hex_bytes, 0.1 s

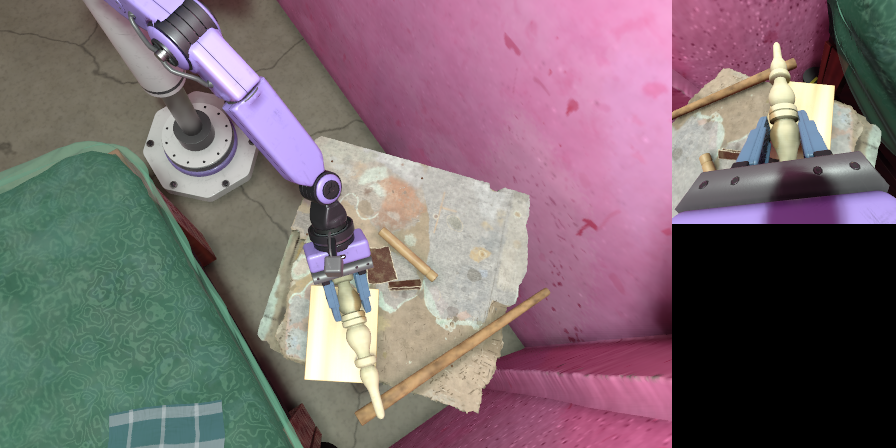R 32 863 91, 22 65 -73, -96 0 -29, 39. Camera 1639, 1 97 26, 100 -1 0

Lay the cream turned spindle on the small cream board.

80D85F842800800800FFF
